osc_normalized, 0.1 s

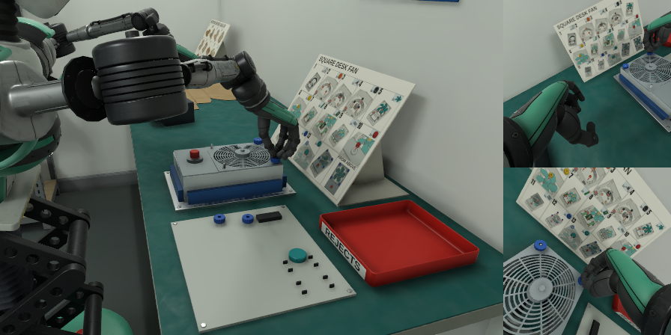R 600 -85 93, 0 1 -100, 99 14 0, 0, tips 15 44 122, 21 53 123, 4 55 123, -12 58 122, -27 60 109. L 464 245 170, -3 -30 -95, -100 10 0, 31, tips 16 -15 107, 16 -78 107, 6 -43 74, -10 -40 66, -22 -39 59. Base. Camera 288 -856 433, 29 86 -42, 95 -31 2

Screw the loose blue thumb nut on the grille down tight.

[0.001, 0.004, -0.003, -0.006, -0.006, -0.269, 1.00, 0.000, -0.019, 0.010, 0.006, 0.012, 0.003, 0.000, 0.000, 0.000, 0.000, 0.000, 0.000, 0.000, 0.000, 0.000, 0.000, 0.000, 0.000, 0.000, 0.000, 0.000, 0.37, 0.000, 0.000, 0.000, 0.000, 0.000, 0.000, 0.000, 0.000, 0.000, 0.000, 0.000, 0.000, 0.000, 0.000, 0.000, 0.000, 0.000, 0.000]
